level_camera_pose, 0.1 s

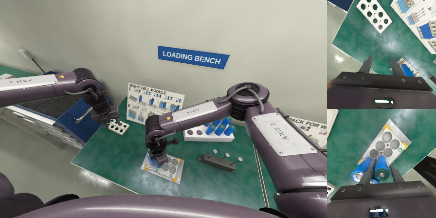R -23 608 186, 1 100 0, 43 -1 -90, 52. L -274 503 327, 0 100 0, 96 0 29, 52. Base. Camera 739, 0 75 66, 100 0 0
R494652296501600500543499410052 L432626332500600500596500529052 B500500500

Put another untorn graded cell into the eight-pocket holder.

R495644297
